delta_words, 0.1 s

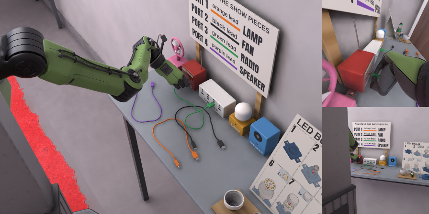R 3 1102 1118, 40 90 20, 54 -5 -84, 1, tips 19 33 107, 19 54 109, 7 45 62, -10 43 55. Base. Camera 1127, -6 74 67, 100 8 0

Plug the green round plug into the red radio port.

R right 4 away 4 tipaway 0 close 1t500509495i502489493r500500500 B500500500
